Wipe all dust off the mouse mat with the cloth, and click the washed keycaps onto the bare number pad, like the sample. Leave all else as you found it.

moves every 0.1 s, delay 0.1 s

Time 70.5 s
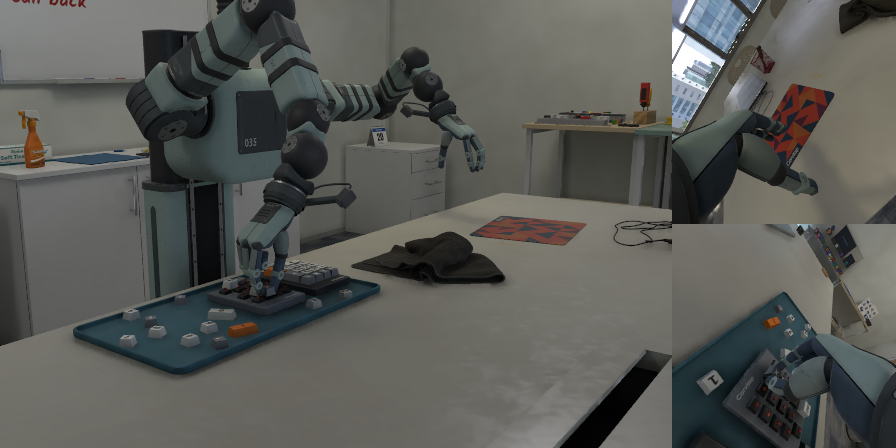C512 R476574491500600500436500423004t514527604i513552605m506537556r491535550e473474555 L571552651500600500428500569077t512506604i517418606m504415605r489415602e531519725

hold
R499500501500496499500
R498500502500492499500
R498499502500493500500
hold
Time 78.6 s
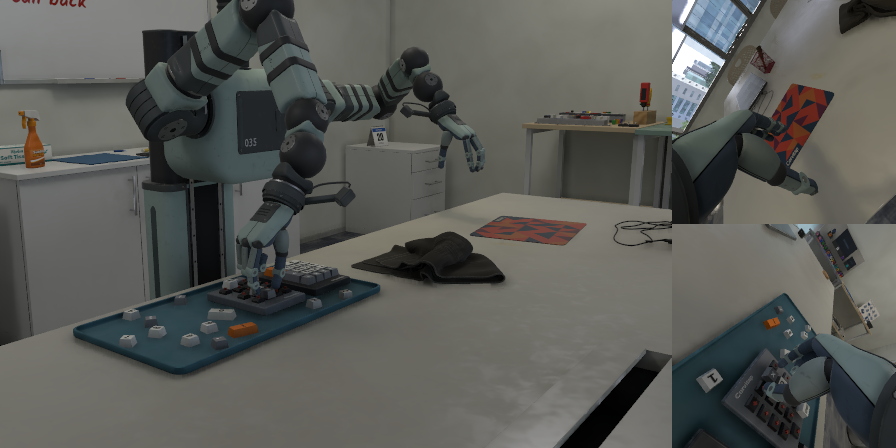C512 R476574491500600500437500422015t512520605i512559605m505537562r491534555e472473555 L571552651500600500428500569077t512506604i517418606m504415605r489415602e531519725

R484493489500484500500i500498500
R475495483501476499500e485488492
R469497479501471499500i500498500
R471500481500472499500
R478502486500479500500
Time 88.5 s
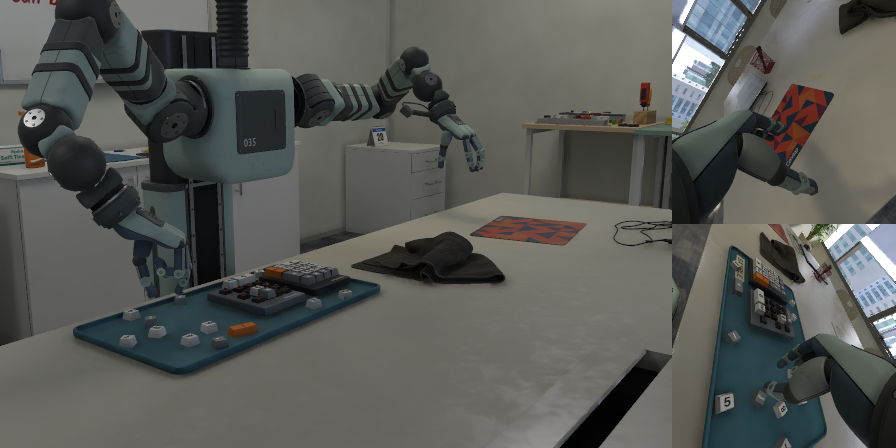C512 R441571477500600500598500522013t513521605i513557605m505536562r492534555e410479520 L570552651500600500428500569077t512506604i517418606m504415605r489415602e531519725

R493501491500493500500
hold
R500498501
hold
hold
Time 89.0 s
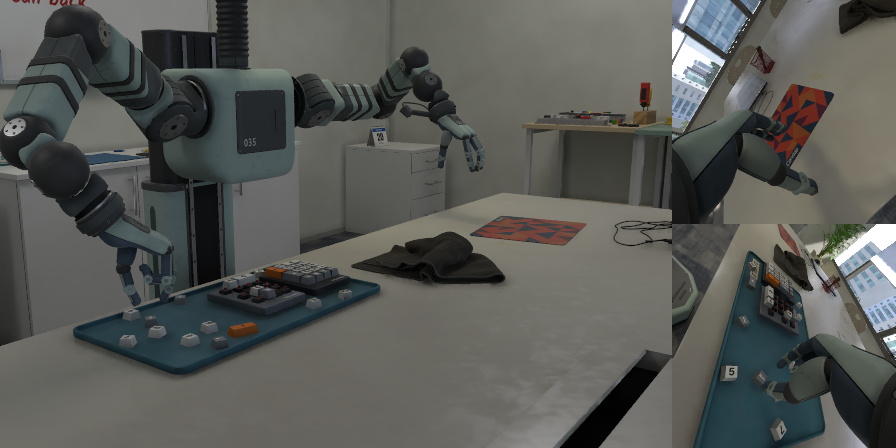C512 R438572473500600500595500531013t513521605i513557605m505536562r492534555e407486517 L570552651500600500428500569077t512506604i517418606m504415605r489415602e531519725

hold
hold
R500499501
R501499502
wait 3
R499507502
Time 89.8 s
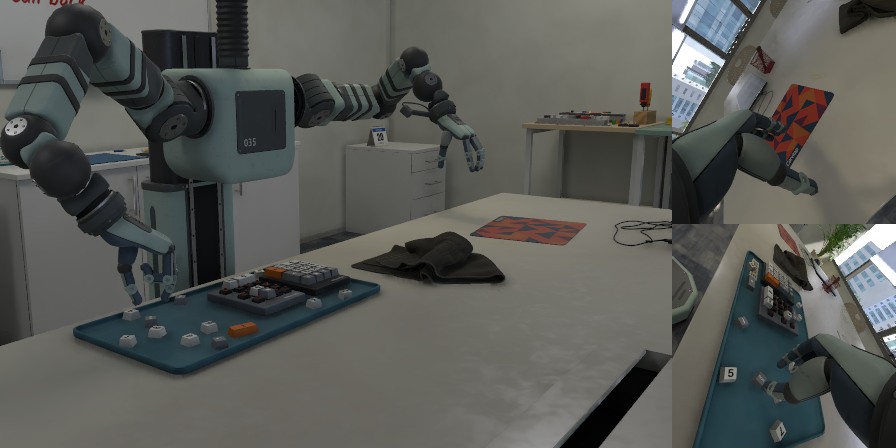C512 R439572474500600500595500531013t513521605i513557605m505536562r492534555e407486517 L570552651500600500428500569077t512506604i517418606m504415605r489415602e531518725

R499514503500501500500
R499516502
R500513501
R499509501
R499505501
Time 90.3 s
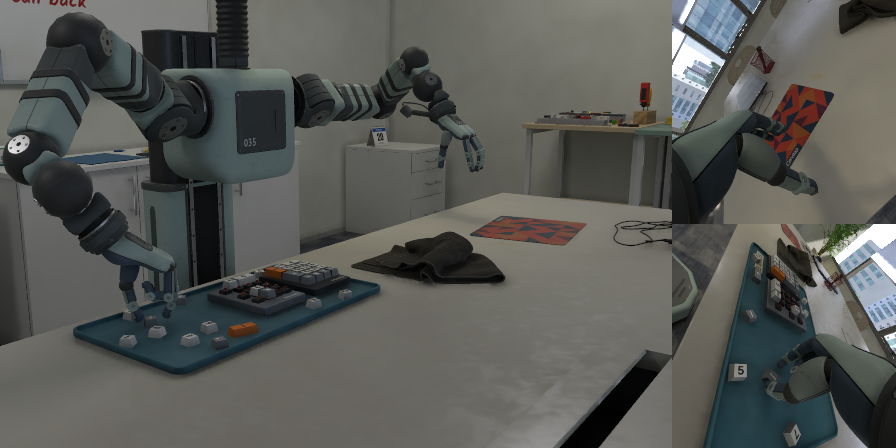C512 R439578474500600501595500530013t513521605i513557605m505536562r492534555e408489516 L570552651500600500428500569077t512506604i517418606m504415605r489415602e531518725

R500502501
hold
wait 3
Rt500504499i500498500
Rt500506500i500496500
hold
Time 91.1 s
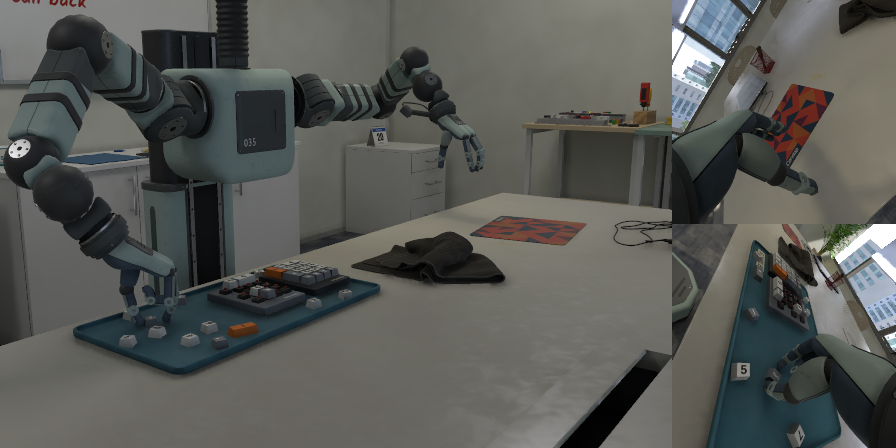C512 R439579474500600500595500530011t513522604i513556605m505536562r492534555e408490515 L570552651500600500428500569077t512506604i517418606m504415605r489415602e531519725

Rt500504500i500496500
Rt500505499i500496500
Rt500506499i500496500
Rt500501500i499500500
Rt500505499i500496499m500500499r500500499
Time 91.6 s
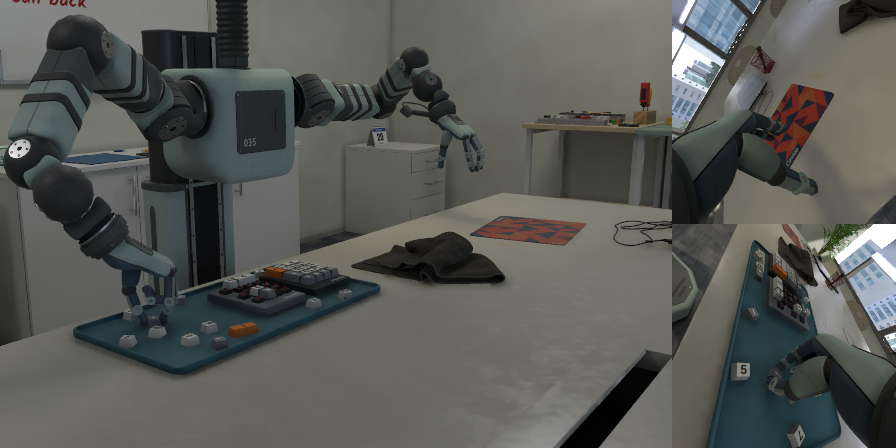C512 R439579474500600500595500530005t513527605i513552606m505536562r492534555e408490515 L570552651500600500428500569077t512506604i517418606m504415605r489415602e531518725

Ri501495498m500500497r500500497
Rt500507498i501493498
Rm500500497
Rm500500497r500500498
Rr500500498
R499498500m500500498
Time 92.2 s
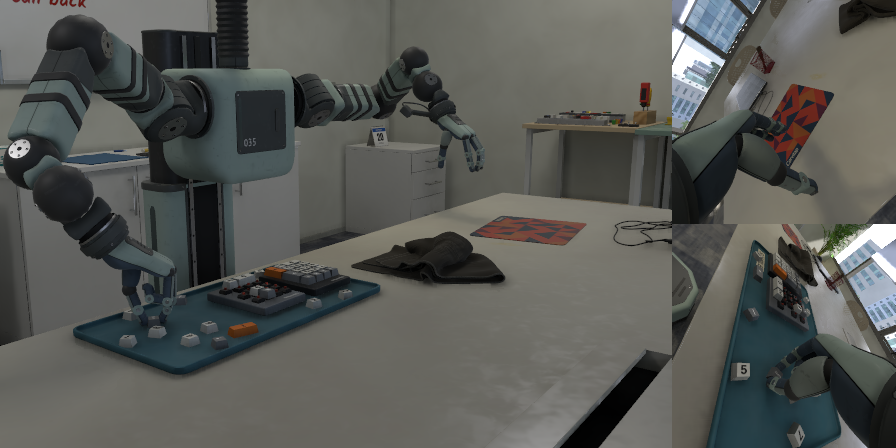C512 R439579474500600500595500530004t513528604i513551605m505537558r492534552e408490515 L570552651500600500428500569077t512506604i517418606m504415605r489415602e531518725

R499495501
R501487502m500500499r500501499
R503476503499502500500
R514472509500509500500
R531477519500519500500
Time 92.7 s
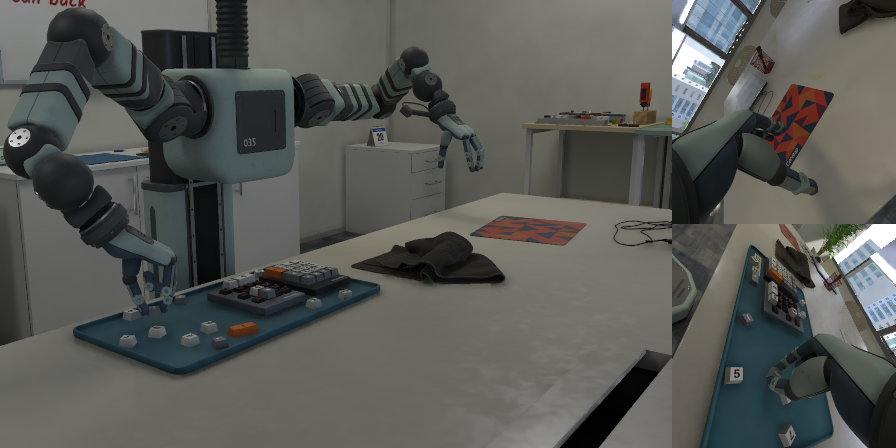C512 R439574474500600500596500529004t512528604i513551605m505537556r492535550e408486517 L570552651500600500428500569077t512506604i517418606m504415605r489415602e531518725

R544485527500528501500
R549494530500532501500
R550500531500533500500
R549504531500532500500
R545505529500530500500
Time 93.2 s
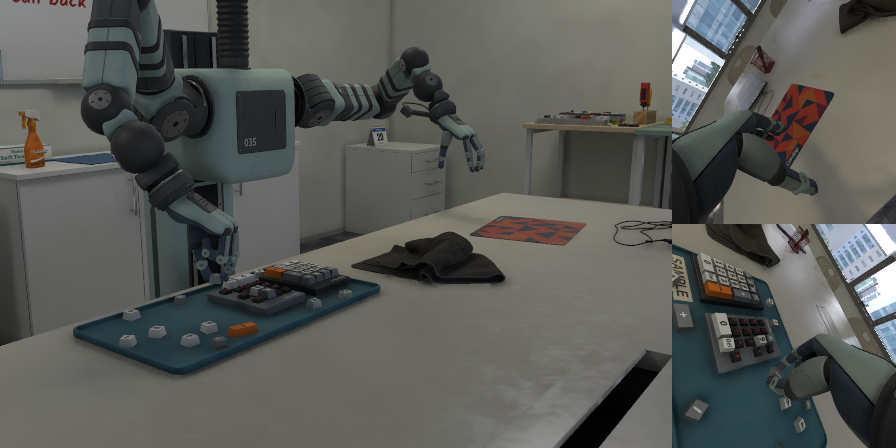C512 R461568487500600500598500481004t512528604i513551605m505537556r492535550e422466528 L571552651500600500428500569077t512506604i517418606m504415605r489415602e531518725

R539506524500526500500
R531505519500521500500
R522504513500515500500
R512502508500509500500
R504500503
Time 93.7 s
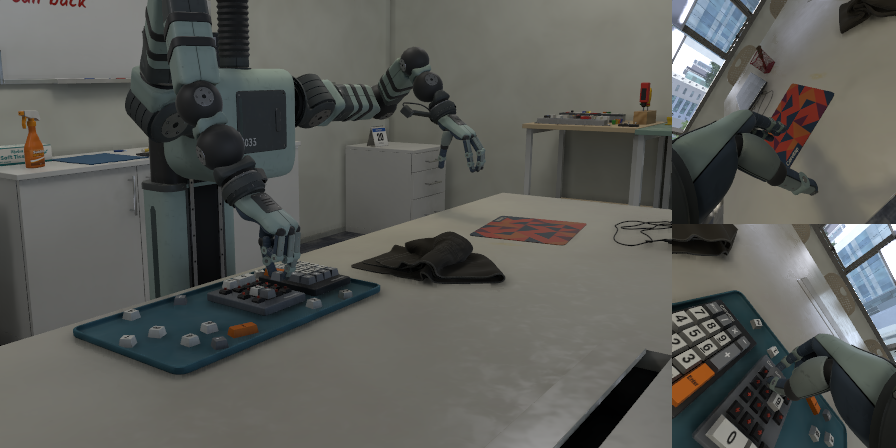C512 R481571499500600500581500441004t512528604i513551605m505537556r492535550e441461538 L571552652500600500428500569077t512506604i517418606m504415605r489415602e531518725

hold
hold
R499500499
hold
hold
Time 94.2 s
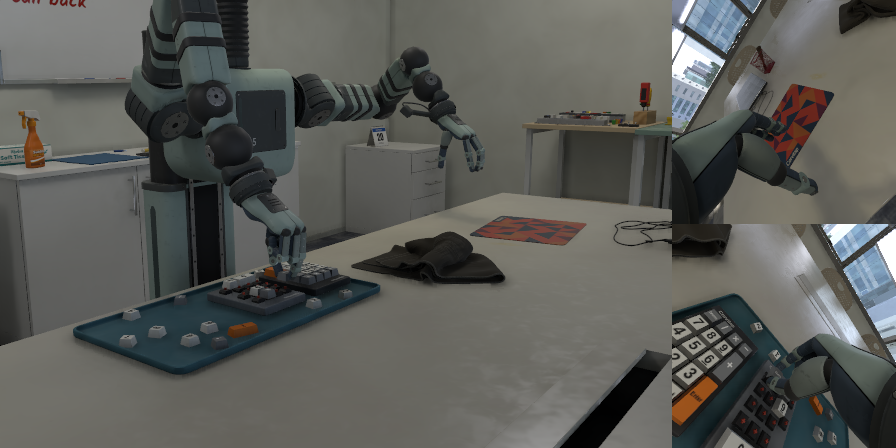C512 R482571499500600500579500439004t512528604i513551605m505537556r492535550e443461540 L571552651500600500428500569077t512506604i517418606m504415605r489415602e531519725

hold
hold
hold
R498500499
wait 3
R499503500500503500500
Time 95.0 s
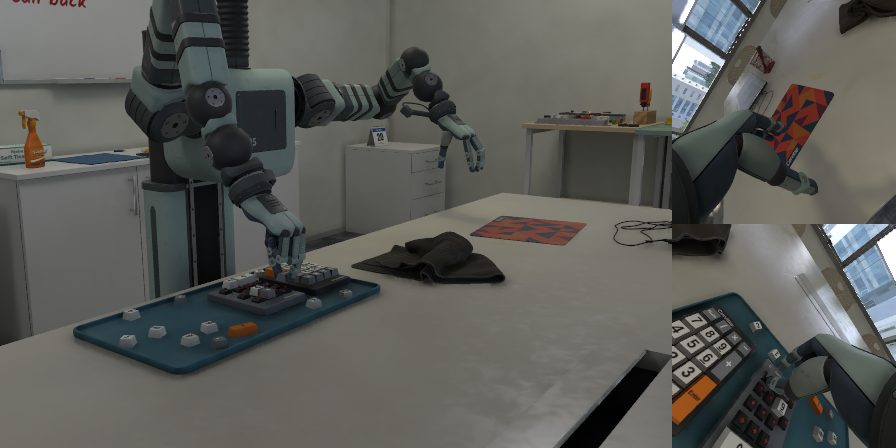C512 R482571499500600500579500439004t512528604i513551605m505537556r492535550e443461539 L571552651500600500428500569077t512506604i517418606m504415605r489415602e531519725

R499506499500505499500
R499507499
R499505500500501500500
R499502500
hold
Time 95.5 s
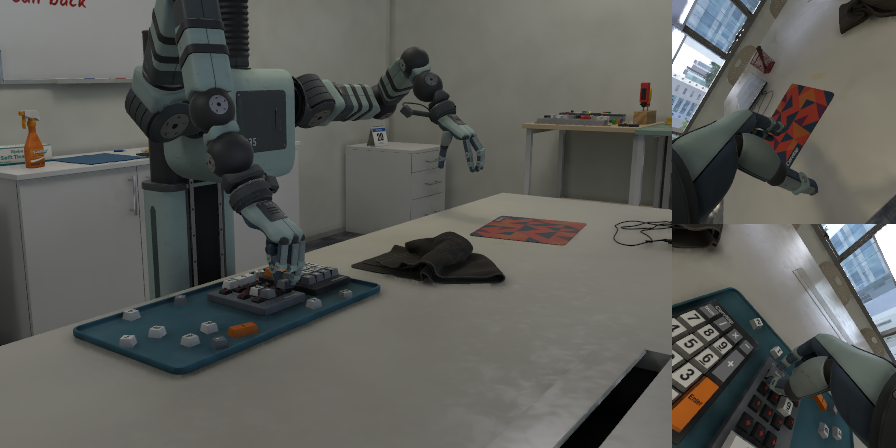C512 R482574499500600500576500435004t512528604i513551605m505537556r492535550e444463538 L571552651500600500428500569077t512506604i517418606m504415605r489415602e531519725

hold
hold
R499500500
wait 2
Rt501504499i501496499
Rt500501500i500499500
Rt500499500i500501500
hold
Rt500499500i500501500
Rt500499500i500501500
Rt500496500i500503500
Rt500495500i500504500
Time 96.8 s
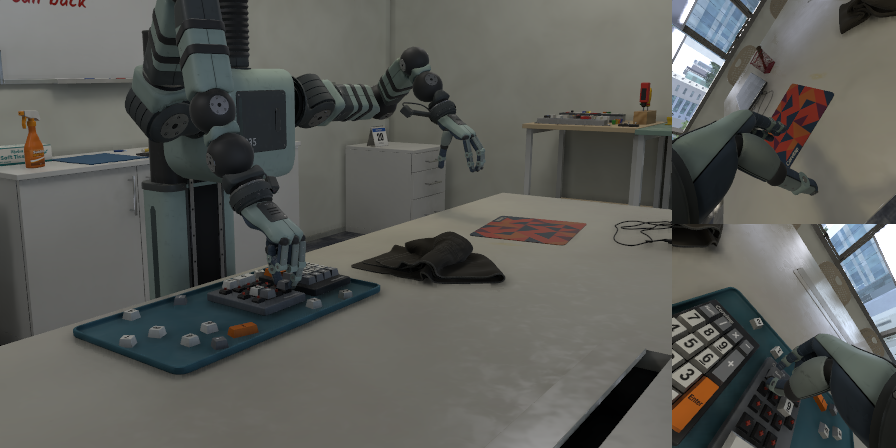C512 R482574499500600500576500435006t512526605i513553605m505537556r492535550e445463538 L571552651500600500428500569077t512506604i517418606m504415605r489415602e531519725

Rt500494500i500503500
Rt500494500
Rt500494500
R498497500
R498493499m500500501r500500501
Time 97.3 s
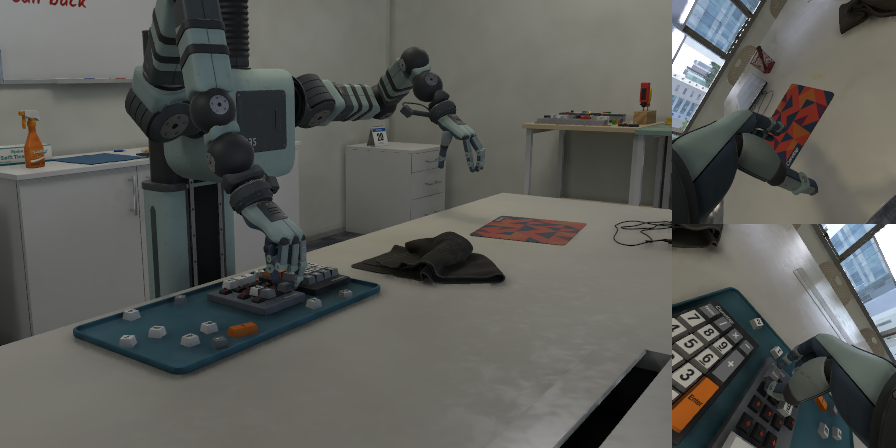C512 R482574499500600500576500435013t512521604i513557605m505537556r492535550e445463538 L571552652500600500428500569077t512506604i517418606m504415605r489415602e531519725

R495487495500501500500t500501501m500500504r500499503
R490484488500502500500m500500505r500499504
R480489474500504500500t500502500r500499504
R471496461500505499500
R467502455500505499500m500500502
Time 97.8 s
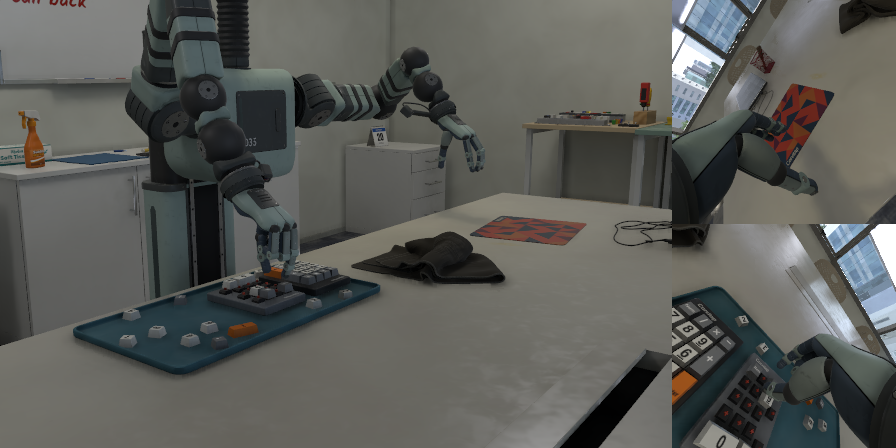C512 R478568493500600500574500433014t512520605i513557605m505537560r492534554e440460539 L571552652500600500428500569077t512506604i517418606m504415605r489415602e531519725

R466505455500506500500
R470506460500505500500
R476506468500504500500
R482505477500503500500
R488503485499503500500
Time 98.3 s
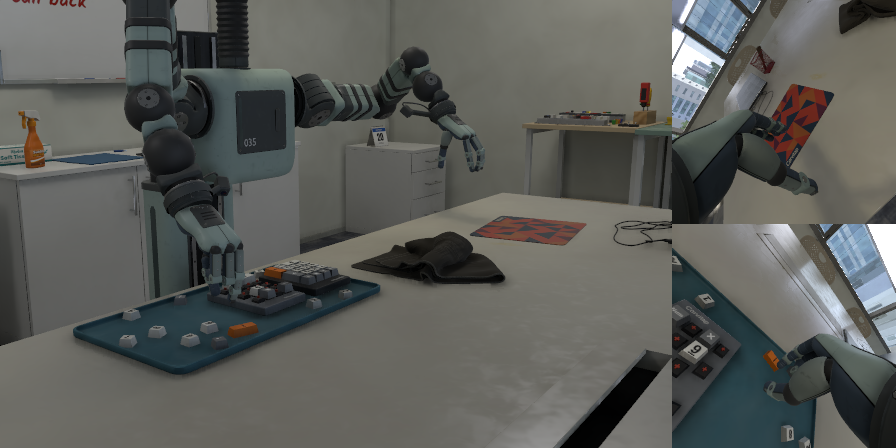C512 R462571471500600500568500427013t513521604i513557605m505536562r492534555e430468529 L571552651500600500428500569077t512506604i517418606m504415605r489415602e531519725

R494501493
R497500498
hold
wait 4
R500499501
hold
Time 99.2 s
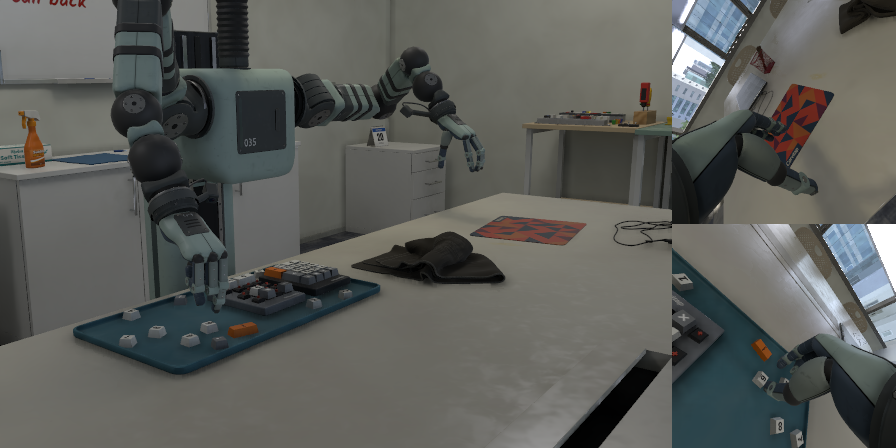C512 R459572467500600500566500425013t513521604i513557605m505536562r492534555e428470527 L571552651500600500428500569077t512506604i517418606m504415605r489415602e531519725

R500499501
hold
hold
R499507501
R498514500
R498516500
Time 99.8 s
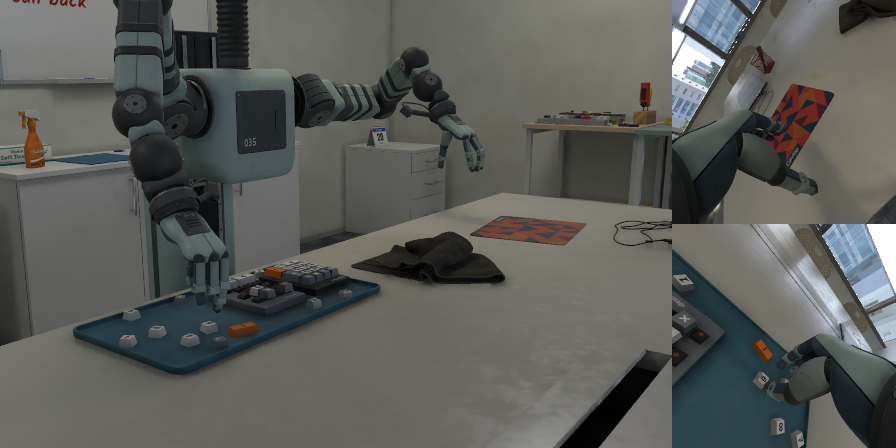C512 R459573468500600499566500425013t513521604i513557605m505536562r492534555e429470526 L571552651500600500428500569077t512506604i517418606m504415605r489415602e531519725

R499514500
R500509500
R500505501
R500502501
hold
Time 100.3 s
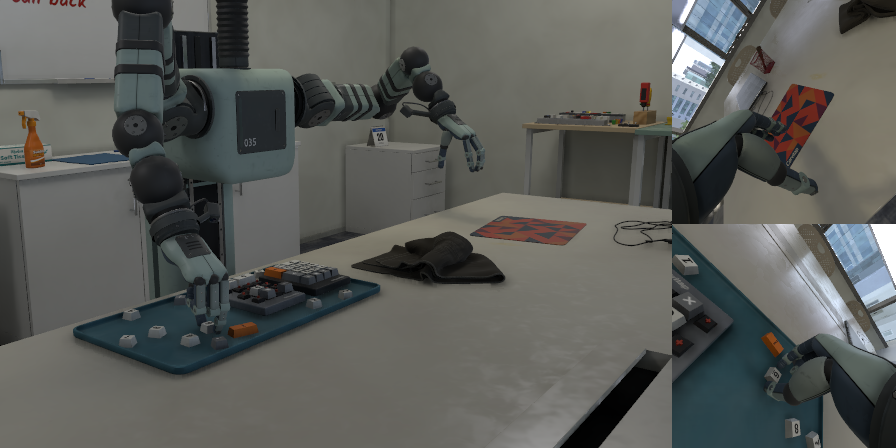C512 R459579467500600500566500425013t513521604i513557605m505536562r492534555e429474523 L571552651500600500428500569077t512506604i517418606m504415605r489415602e531519725

hold
Ri499500500
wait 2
Rt500503500i500496500
Rt500504500i500495500
R498500500t500504500i501494500
Rt500504500i501493499
Rt500503500i501493499
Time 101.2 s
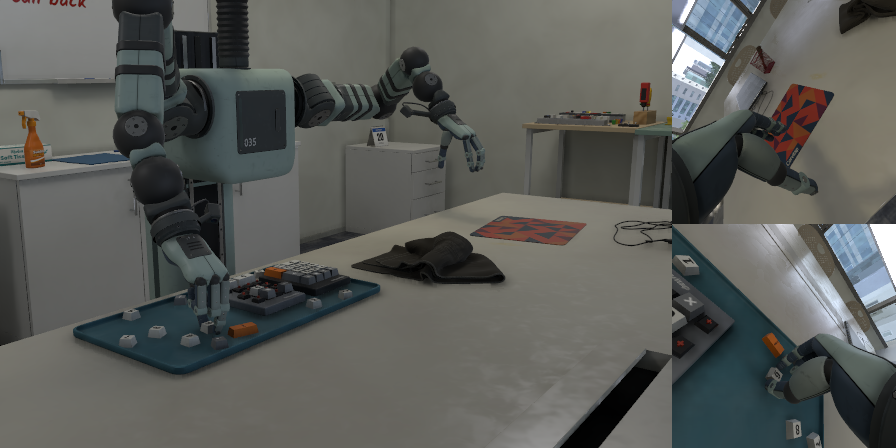C512 R459579467500600499566499425008t513524604i512555606m505536562r492534555e429474523 L571552651500600500428500569077t512506604i517418606m504415605r489415602e531519725

Rt500503500i501494500
Rt500501499i500497499
Rt501505499i501494498m500500498r500500498
Rm500500497
Rt500507498i501494498r500500497
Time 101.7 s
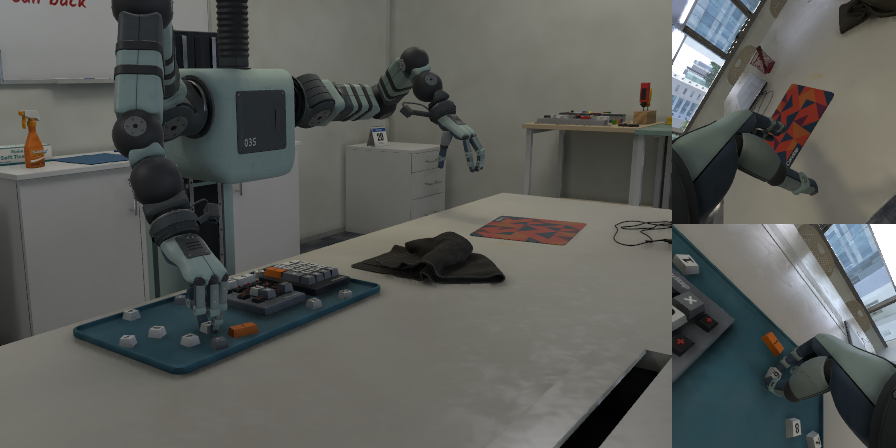C512 R459579467500600499566499425005t513526604i513551605m505537562r492534555e429474523 L571552651500600500428500569077t512506604i517418606m504415605r489415602e531519725

Rm500500497
Rm500500497r500500498
Rr500501498
R500498500
R500495500t501505499m500500498
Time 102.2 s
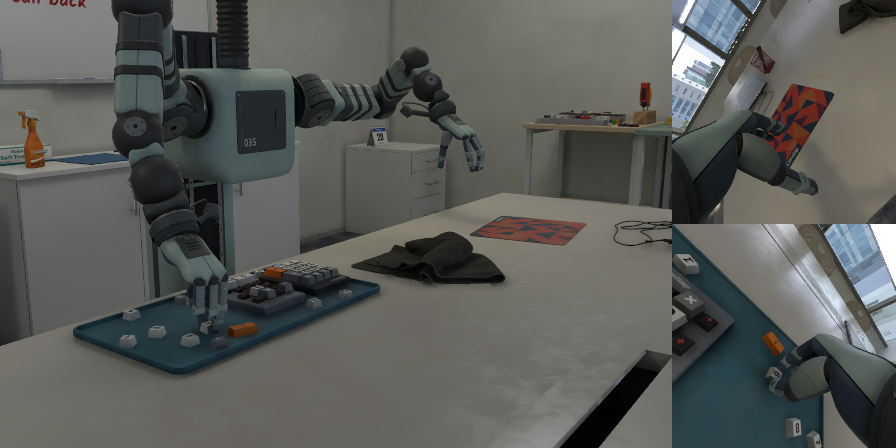C512 R459579467500600500566500425004t512527604i513550605m506537557r492534551e429474523 L571552651500600500428500569077t512506604i517418606m504415605r489415602e531519725

R500487502500498500500
R501476505500492500500
R503474512500481500500
R505481520500468500500
R507490524501459499500
